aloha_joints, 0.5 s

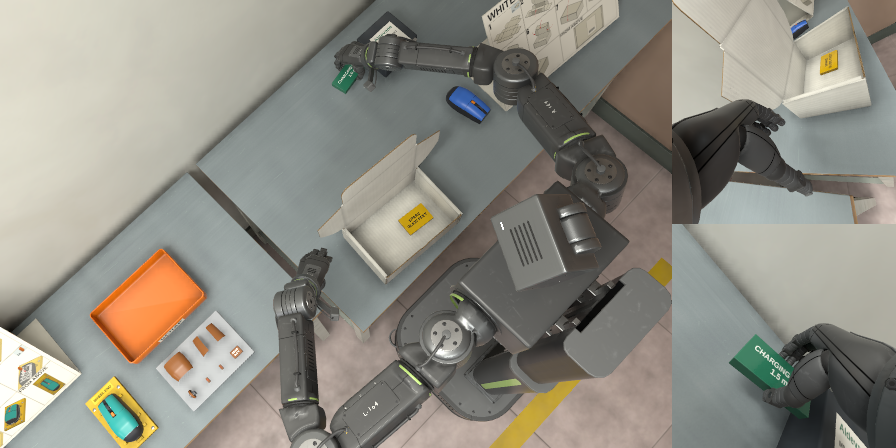R joints 75 26 -89 55 63 -37 27, 722 -162 70, 10 2 -99, 97 23 11, 40, tips 13 10 105, 18 62 105, 3 62 105, -11 62 102, -23 57 92. L joints 82 92 -96 130 99 -45 -30, 367 272 132, 0 0 -100, -50 86 0, 78, tips 13 6 105, 18 -85 105, 3 -85 105, -10 -85 103, -23 -84 88. Torso joints 714. Base. Camera 86 374 1540, 24 -14 -96, -70 -71 -7
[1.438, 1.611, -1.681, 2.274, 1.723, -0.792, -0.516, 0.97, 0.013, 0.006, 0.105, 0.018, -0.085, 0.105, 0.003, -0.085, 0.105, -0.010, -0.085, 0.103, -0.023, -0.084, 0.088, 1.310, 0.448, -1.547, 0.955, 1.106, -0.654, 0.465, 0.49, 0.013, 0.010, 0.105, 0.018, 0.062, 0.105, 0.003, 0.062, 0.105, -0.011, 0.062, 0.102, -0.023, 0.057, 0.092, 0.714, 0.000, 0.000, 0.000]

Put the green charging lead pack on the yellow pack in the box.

[1.436, 1.609, -1.683, 2.272, 1.721, -0.789, -0.516, 0.97, 0.013, 0.006, 0.105, 0.018, -0.085, 0.105, 0.003, -0.085, 0.105, -0.010, -0.085, 0.103, -0.023, -0.084, 0.088, 1.377, 0.481, -1.555, 1.022, 1.138, -0.718, 0.477, 0.31, 0.013, 0.030, 0.102, 0.017, 0.051, 0.103, 0.003, 0.055, 0.104, -0.011, 0.059, 0.102, -0.023, 0.057, 0.092, 0.715, 0.000, 0.000, 0.000]
